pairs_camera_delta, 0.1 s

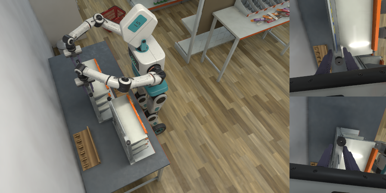R -553 -269 1714, 1 54 84, 91 -36 22, 37. L -415 -37 1561, 1 55 84, 90 -37 23, 37. Base. Camera 1709, -1 -54 -84

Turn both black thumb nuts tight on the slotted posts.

R: position x=+3 y=+0 z=+0 rotation rx=+0.0 ry=-0.1 rz=+0.0 grip=-1 | L: position x=-3 y=+2 z=+0 rotation rx=+0.1 ry=+0.0 rz=+0.2 | base forward=+0 left=+0 turn_left=+0.0
